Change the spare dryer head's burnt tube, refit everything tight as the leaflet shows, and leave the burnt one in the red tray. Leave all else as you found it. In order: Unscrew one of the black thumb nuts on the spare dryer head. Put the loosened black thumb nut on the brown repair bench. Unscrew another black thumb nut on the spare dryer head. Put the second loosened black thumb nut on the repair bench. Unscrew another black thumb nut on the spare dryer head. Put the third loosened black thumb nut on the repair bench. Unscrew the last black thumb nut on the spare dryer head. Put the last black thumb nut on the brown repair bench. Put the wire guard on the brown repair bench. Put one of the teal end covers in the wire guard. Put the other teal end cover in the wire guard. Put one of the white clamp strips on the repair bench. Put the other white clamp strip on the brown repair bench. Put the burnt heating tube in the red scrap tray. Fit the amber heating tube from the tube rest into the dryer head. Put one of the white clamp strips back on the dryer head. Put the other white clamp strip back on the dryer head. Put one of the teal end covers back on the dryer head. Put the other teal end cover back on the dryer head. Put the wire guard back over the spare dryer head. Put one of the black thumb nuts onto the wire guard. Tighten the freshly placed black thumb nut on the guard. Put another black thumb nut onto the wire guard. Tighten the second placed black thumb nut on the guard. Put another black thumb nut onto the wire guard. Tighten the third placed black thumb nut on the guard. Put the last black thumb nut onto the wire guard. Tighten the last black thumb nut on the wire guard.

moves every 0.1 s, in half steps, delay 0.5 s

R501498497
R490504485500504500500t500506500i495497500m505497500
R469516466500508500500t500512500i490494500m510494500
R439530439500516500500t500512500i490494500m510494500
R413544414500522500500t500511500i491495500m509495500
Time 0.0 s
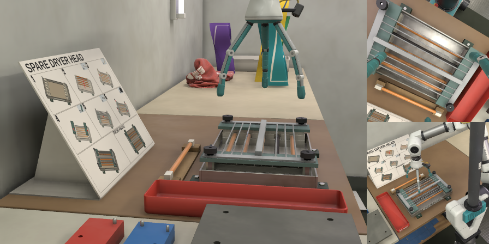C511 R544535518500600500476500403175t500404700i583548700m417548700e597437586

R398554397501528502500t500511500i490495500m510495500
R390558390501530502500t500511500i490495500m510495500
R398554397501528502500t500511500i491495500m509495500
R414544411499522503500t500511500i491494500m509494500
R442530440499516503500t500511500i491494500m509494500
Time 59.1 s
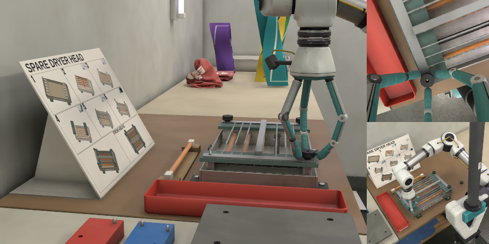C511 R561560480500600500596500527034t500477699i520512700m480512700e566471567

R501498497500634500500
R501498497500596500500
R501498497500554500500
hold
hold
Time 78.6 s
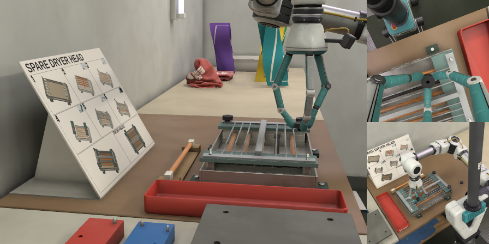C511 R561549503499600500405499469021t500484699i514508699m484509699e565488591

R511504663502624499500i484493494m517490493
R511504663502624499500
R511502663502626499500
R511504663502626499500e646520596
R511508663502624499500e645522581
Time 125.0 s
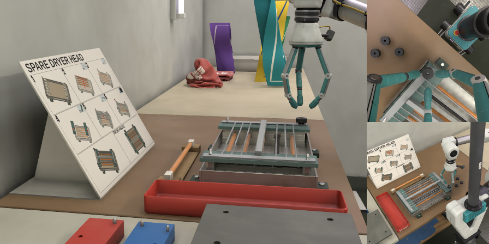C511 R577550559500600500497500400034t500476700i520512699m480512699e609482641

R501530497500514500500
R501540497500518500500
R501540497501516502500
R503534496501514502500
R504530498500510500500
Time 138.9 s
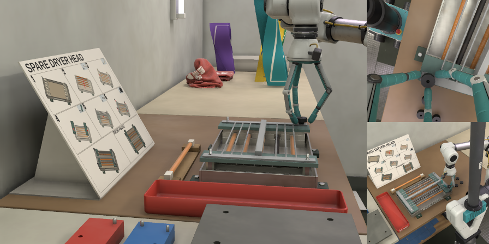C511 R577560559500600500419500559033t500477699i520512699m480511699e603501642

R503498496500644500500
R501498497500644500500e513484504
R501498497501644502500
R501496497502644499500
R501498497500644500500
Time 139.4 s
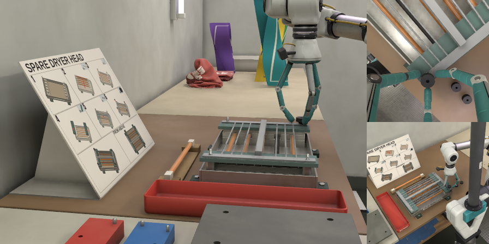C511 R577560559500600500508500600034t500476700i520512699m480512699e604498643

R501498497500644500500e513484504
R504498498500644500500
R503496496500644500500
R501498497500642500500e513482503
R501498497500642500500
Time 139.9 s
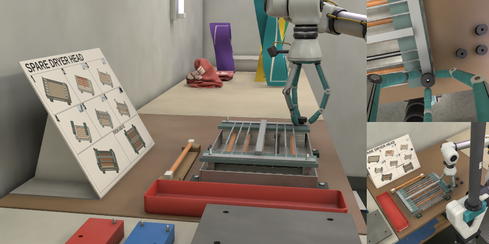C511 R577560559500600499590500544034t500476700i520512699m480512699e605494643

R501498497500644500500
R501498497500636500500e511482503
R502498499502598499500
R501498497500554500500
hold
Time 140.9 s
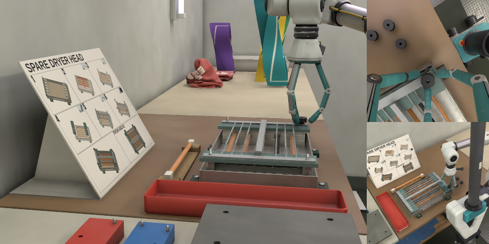C511 R577560559499600500526500403034t500476700i520512699m480512699e608487642

R501498497500486500500t500506500i496498500m504498500
R503498496500476500500t500501499i496498500m504498500
R503498496500452500500t500504499i497498499m503498499
R503498496500426500500t500509497i492495497m508495497
R501498497502396499500t500512497i490493496m512494496e501516506
R501496497500376500500m512495496
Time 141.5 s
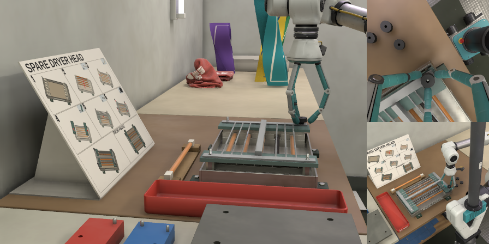C511 R577560559499600500526500404026t500481700i517510699m483510699e608487642

R503496496500364500500
R503496496500358500500t500510497i491492496e501522506
R503496496501356502500t500511497i490492496m512495496
R503496496501356502500t500510497i491492496m512496496
R503496496500356500500t500511497i490491496e503516505
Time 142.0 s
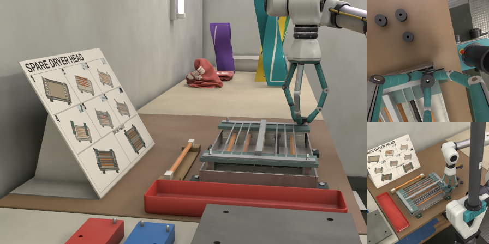C511 R577560559500600499567500426022t500482699i515510699m484508699e607490642

R504498498500356500500t500510497i491492496
R504496498500356500500i490491496m512495496
R504498498500356500500i491492496m511495496
R501496497500356500500i490492496m512495496e499520503
R501496497500358500500t500512496i488491495m513494495
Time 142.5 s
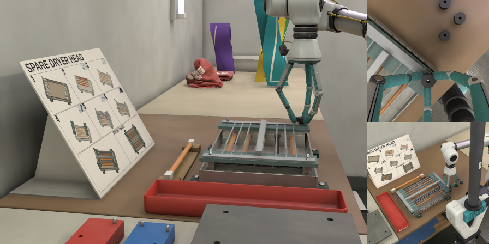C511 R577560559500600499598500518022t500482699i515509699m485508699e605494643

R501496497501358502500t500511497i489492496m511495496
R501498497500356500500t500510497i490492496m511496496e503516505
R501496497500356500500
R501496497500356500500i490491496m512495496
R501496497500356500500i491491496m511495496
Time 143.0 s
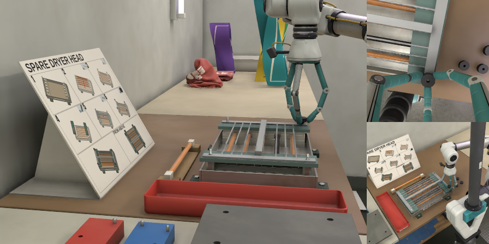C511 R577560559501600500535500594022t500482699i515509699m485508699e604497642

R501498497500356500500t500511496i489490495m513494495e502520504
R501496497500356500500t500509497i491491496m511495496
R501496497500356500500t500511497i489491496m513494496
R501496497500356500500t500509497i491492496m511496496e505516506
R501496497500356500500t500511497i489491496m513494496
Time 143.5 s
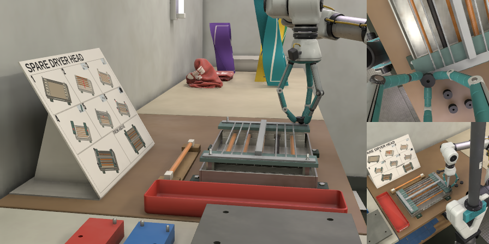C511 R577560559500600500437500578022t500483699i515509699m485509699e603501642

R503496496500356500500t500510497i490491496m512495496
R503496496500364500500t500512496i488490495m514494495
R503496496500402500500t500510497i490491496m512495496
Rt500509497i491492496m511495496
Rt500511497i489491495m513494495
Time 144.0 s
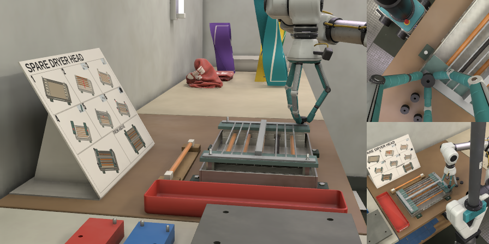C511 R577560559500600500401500486022t500482699i515509699m485508699e602504642

Rt500512496i487490494m515493494
Rt500511497i489491496m513494495
Rt500512496i488490495m515493494
R503496496500502500500t500506499i494495498m508496498
R503498496500510500500t500499500i500500499m500500501
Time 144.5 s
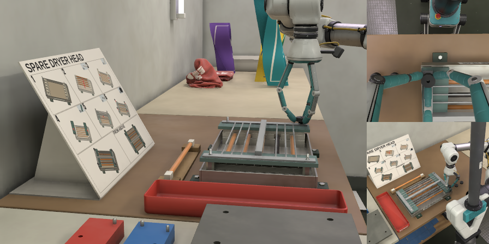C511 R577560559500600500435500424022t500483699i515509699m485509699e601507642

R503496496500532500500i501501500m499501500e510492506
R501498497500564500500t500499500i502501500m499501500
R501498497500596500500t500498500i502501500m499501499
R501498497500620500500t500497500i502501500m498501500
R501498497500634500500i502501500e511486503
R501498497500640500500i501501500
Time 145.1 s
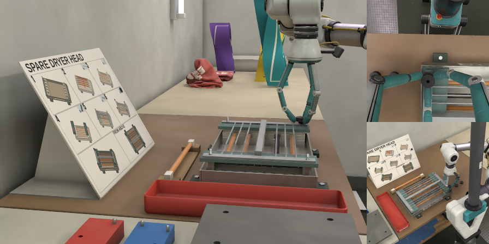C511 R577560559500600500432500427025t500481699i516510699m484510700e601507642

R501498497500644500500t500499500m498500500
R501498497500644500500t500499500i501501500e515482508
R501498497500644500500t500499500
R501496497500644500500t500499500i501500501m499501500
R503498496500644500500
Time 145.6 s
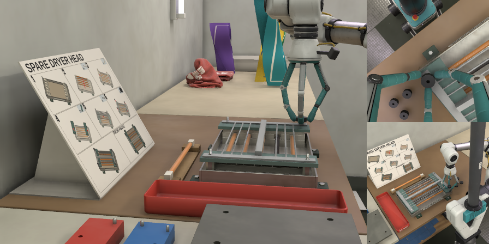C511 R577560559500600500400500500031t500478699i519511699m482511699e602504642

R501498497500642500500e514482506
R501498497500642500500
R501498497500642500500
R504498498500644500500
R501498497500644500500e513484504
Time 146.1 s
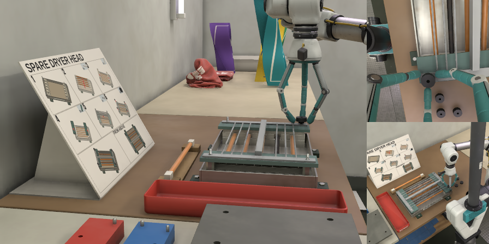C511 R577560559500600500449500586034t500477699i520512700m480512699e603500642

R501498497502644499500
R501496497502644499500
R501498497500644500500
R501498497500644500500e516480505
R504498498500644500500
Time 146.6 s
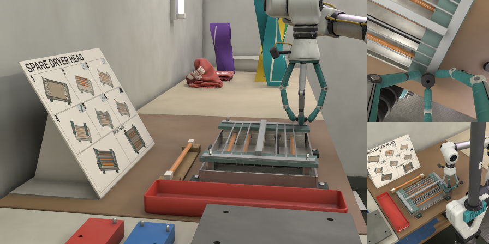C511 R577560559500600499548500588034t500477699i520511700m480512699e605497643

R504498498500644500500
R503498496500642500500
R501498497502642499500
R501498497502644499500e510480502
R501498497500644500500
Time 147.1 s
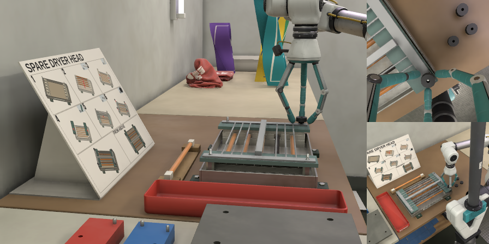C511 R577560559500600499600500504034t500477699i520511700m480512699e606492643

R501496497500620500500
R501496497500574500500
R501498497500534500500
hold
hold
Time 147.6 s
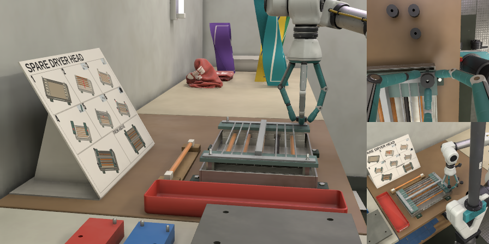C511 R577560559500600500546500411034t500477699i520511700m480512699e607488642

hold
R501498497500498500500t500503500i497498500m502499500
R503498496500494500500t500505500i495497500m504497500
R503498496500488500500
R503498496500476500500t500505500i496498500m504498500
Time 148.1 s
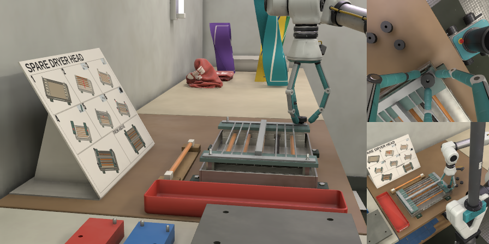C511 R577560559500600500525500403034t500477699i520511700m480512699e608487642

R501498497500452500500t500501500i498499500m501500500
R501498497500426500500t500506498i492495497m507496497e505508504
R501498497500396500500t500511496i486491494m514493495
R501498497501376502500t500510497i489491495m512494496
R501498497501364502500m510494497
R501496497501358502500i490491496e500522504
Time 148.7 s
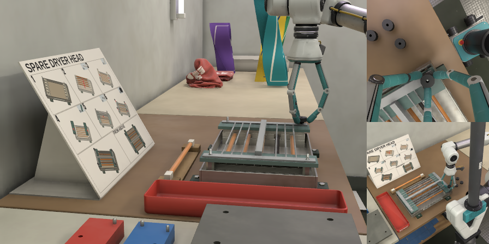C511 R577560559500600499534500406025t500481700i515509700m483509700e607488642

R501496497500356500500
R501496497500356500500i489490495m511494496
R501498497500356500500e502518504
R500498496500358500500t500509497i491490496m510494497
R502496495500356500500t500510497i490489496
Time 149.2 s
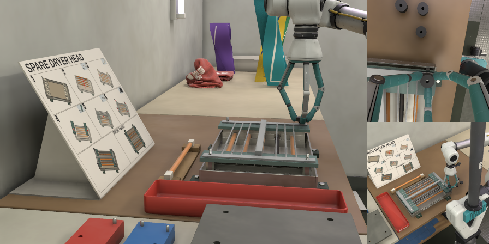C511 R577560559500600499591500458022t500482699i514509699m485509699e606491643

R502498495500356500500t500509497i491490496
R501496497500356500500t500510497i488489495m511493496e500522504
R503498496500356500500t500511496i486487493m512491495
R503496496500356500500t500513496i484486493m514490495
R503498496500356500500t500509497i490489495m509494496e502518504
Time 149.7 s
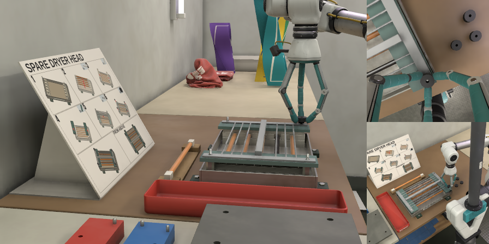C511 R577560559501600500583500556022t500482699i514509699m485509699e605495642

R503496496498356501500t500510497i489488495m510493496
R503496496500356500500t500512496i487487494m512492495
R503496496500356500500t500513496i485486493m514490495e505516506
R503498496500356500500
R503496496500356500500m513490495
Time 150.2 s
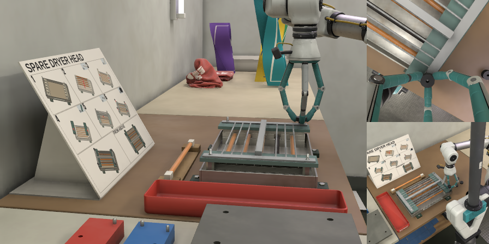C511 R577560559501600500494500600021t500482699i514509699m486509699e603499642

R503496496500358500500
R503496496500358500500e505516504
R504496498500356500500
R504496498500356500500t500509497i491489496m508494497
R504496498502364499500t500511497i489488495m510493496
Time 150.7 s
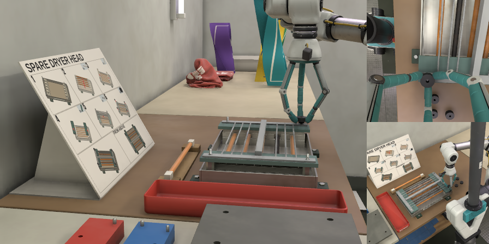C511 R577560559500600500411500546021t500483699i514508699m486509699e602502642

R504498498502402499500t500512496i487487494m512491495
Rt500513496i485485493m514490495
R502498499500480500500
R502496499500494500500m513490495
hold
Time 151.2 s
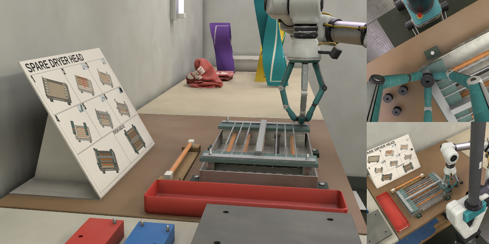C511 R577560559500600500420500440022t500482699i514509699m485509699e601506642

hold
hold
R504498498500508500500t500507498i493493497m507495498
R504498498500520500500t500500499i500500501m501500500e509492504
R502498499500550500500t500499500i501500500m499500500
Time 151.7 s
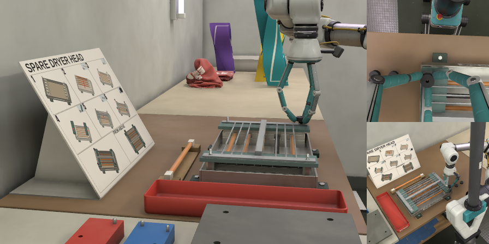C511 R577560559500600500437500423021t500482699i514508699m485509699e601507641

R502498499502582499500t500498500i501501500m498500500
R501498497502610499500t500498500i502501499m498499499
R501498497500628500500t500497500m498500499e508488503
R501498497500638500500i502502500m498501500
R501496497500642500500t500499500i501501500e516480510
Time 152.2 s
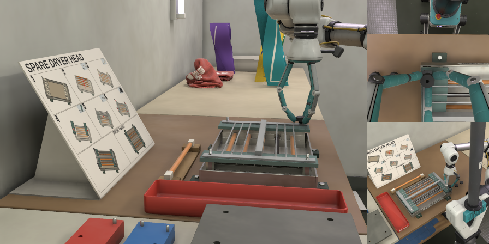C511 R577560559500600500429500430024t500481699i515509700m485511699e602506642

R501498497500644500500i502501500
R501498497501644502500t500499500i502501500m499501500
R503498496501644502500t500499501m499501500
R503498496500642500500e512488505
R501496497500642500500m499500500
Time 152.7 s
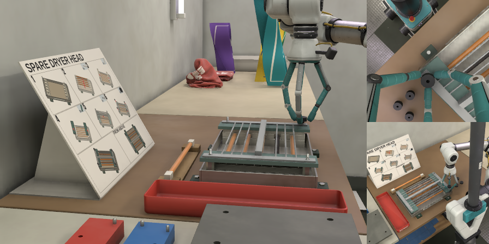C511 R577560559500600500401500511030t500478699i518511699m482511699e602503642

R501498497500644500500e515484508
R501498497500644500500
R501498497500644500500t500499500
R503498496500644500500e514484506
R501498497500644500500
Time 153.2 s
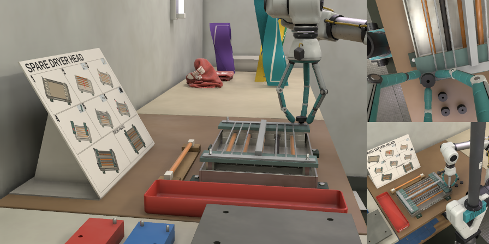C511 R577560559500600500458500591033t500477700i520512699m480512699e603500642

R501498497500644500500
R502498499500642500500e516484505
R502498499500642500500
R503496496502644499500
R503498496502644499500e511482503
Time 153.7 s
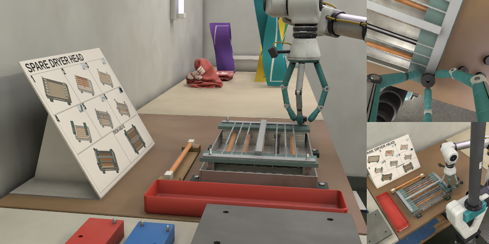C511 R577560559500600499565500576034t500476700i520512699m480512699e605496643

R501498497500644500500
R501498497500644500500
R501496497500644500500e513482503
R503498496500644500500
R501498497500636500500
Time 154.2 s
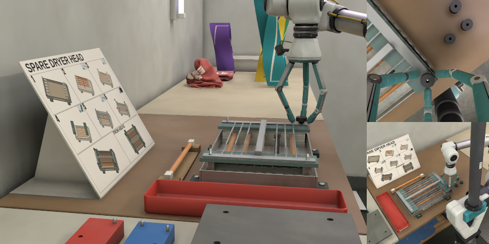C511 R577560559500600500600500494034t500476700i520512699m480512699e606492643

R503498496500598500500
hold
R501498497
hold
hold
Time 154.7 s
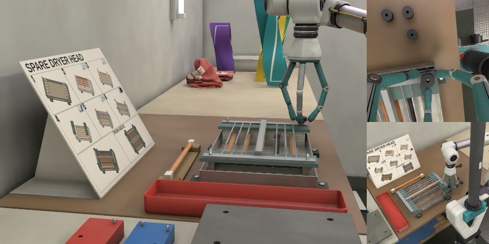C511 R577560559500600499546500411034t500476700i520512699m480512699e607488642

hold
R501498497502498499500t500505500i496497500m504498500
R501498497500494500500
R503498496500488500500t500505500i496498500
R503498496500476500500t500505500i496498500m503498500e507500505
R501498497500452500500t500503499i496498499
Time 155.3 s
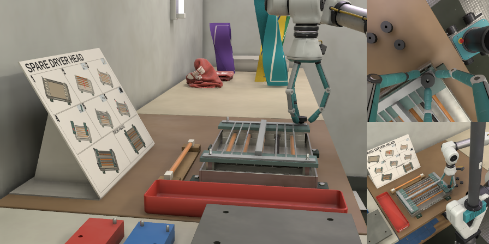C511 R577560559499600499525500403034t500476700i520512699m480512699e608488642

R501498497500426500500t500507497i492495497m508496497
R501498497500396500500t500509497i490493496m511494496
R501498497500376500500t500510497i489492496m512494496e501522506
R501496497501364502500
R501498497501358502500
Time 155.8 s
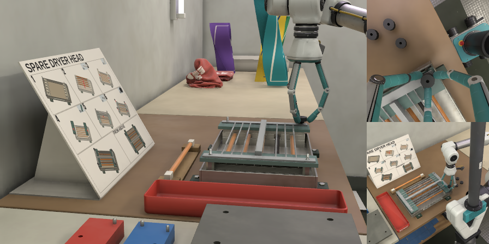C511 R577560559500600500537500407024t500482700i516510700m484509699e607487642

R503498496501356502500e500522504
R503498496500356500500
R503496496500356500500t500510497i489493496m512494496e502518504
R503498496500358500500i488492495m513493495
R503498496500356500500t500512496i486491494m514492495
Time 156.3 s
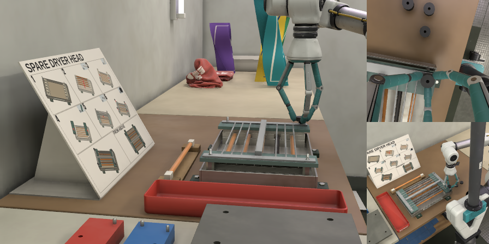C511 R577560559500600499595500467022t500482699i515508699m485509699e606491643

R503498496500356500500t500513496i485491494m515491494e499522503
R503496496500356500500i484491494
R503496496500356500500e502516504
R503496496500356500500
R503496496500356500500
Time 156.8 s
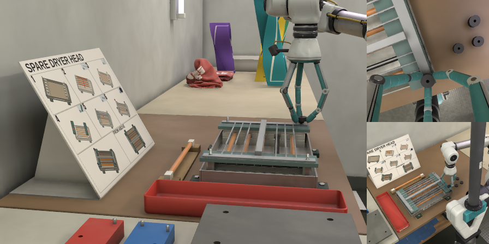C511 R577560559500600500577500564022t500482699i515508699m485509699e605495643

R503498496500356500500e503518505
R503498496500356500500
R504496498500356500500
R504496498500356500500
R502496499500358500500e504516503
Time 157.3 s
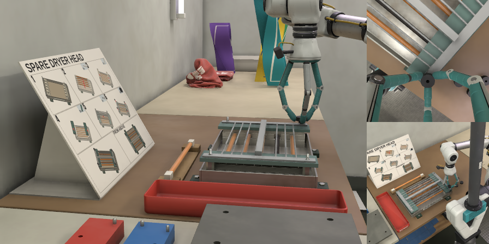C511 R577560559500600500484500599021t500483699i515508699m485509699e603499642

R504498498500358500500
R502496499500356500500
R501498497500356500500
R501496497500356500500e503514501
R501492497500364500500
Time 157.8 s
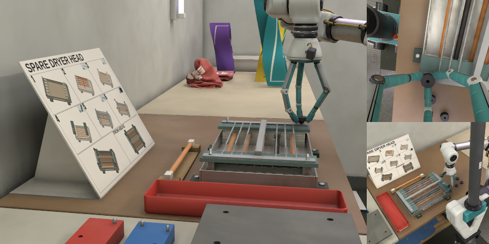C511 R577560559500600500407500537021t500483699i515508699m485509699e602503642

R501492497500402500500
hold
hold
Rt500508497i489494496m510493496
R503498496501498502500
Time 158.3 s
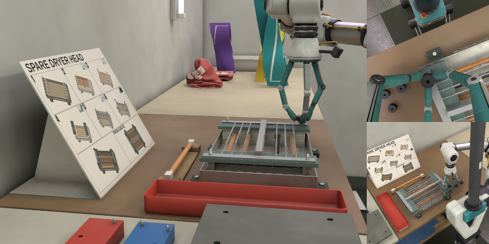C511 R577559559500600500420500440021t500483699i515508699m485509699e602505642

Rt500508498m510492496
hold
hold
R502482499500514500500
R499470503500534500500
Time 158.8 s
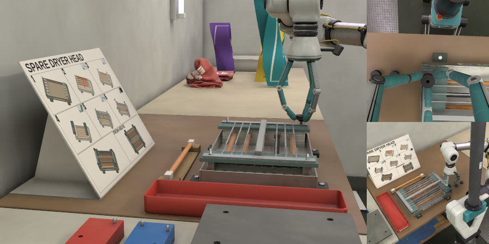C511 R577559559500600500436500423022t500483699i515508699m485509699e601506642

R492466515500570500500
R482474531500604500500
R476486546500628500500e548488527
R473496552500638500500t500510497i489493496m513493496e553490529
R474506554500640500500t500512496i487492495m514492495e555492528
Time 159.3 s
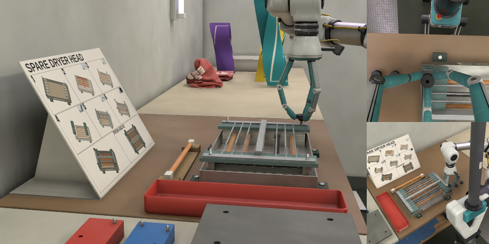C511 R577557559499600500431500427022t500482699i515508699m484508699e601505642

R472510555500640500500t500513496i485491494m516491494
R474516554500642500500m516490494
R474520554500642500500
R475524551501642502500
R475530547503642501500e539508518
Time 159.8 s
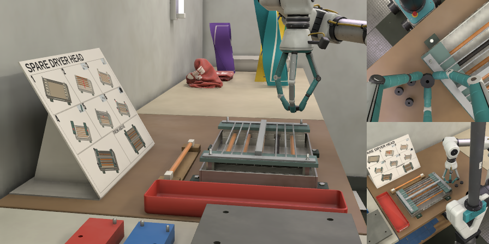C511 R572554568500600500400500505022t500483699i515508699m485509699e609502646

R479538542502642499500e534508514
R481544537500642500500
R486550530501640502500
R488554524501638502500
R492556515501630502500
